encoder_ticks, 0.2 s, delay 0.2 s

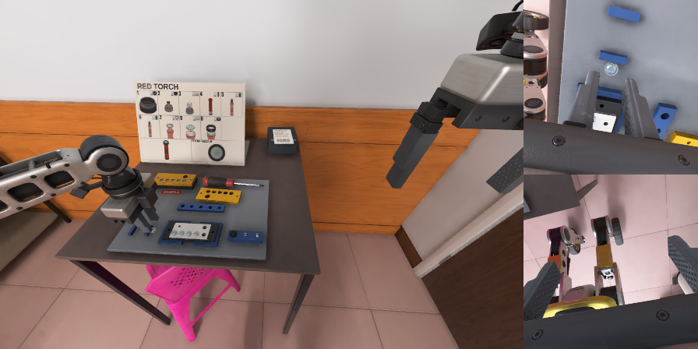R joints 129 57 -92 123 -55 103 -110, 301 -205 314, 0 0 -100, 0 -100 0, 110. L joints 54 67 -61 113 76 -91 133, 386 309 55, 0 0 -100, 100 0 0, 24. Torso joints 379. Base. Camera 124 5 461, 75 5 -66, 6 -100 0
3514,2696,1000,3448,1423,3223,796,110,2666,2814,1350,3339,2916,1015,3558,24,379,0,0,2048

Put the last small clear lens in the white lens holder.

3514,2696,1000,3448,1423,3223,796,110,2652,2813,1342,3333,2902,1031,3555,24,379,0,0,2048
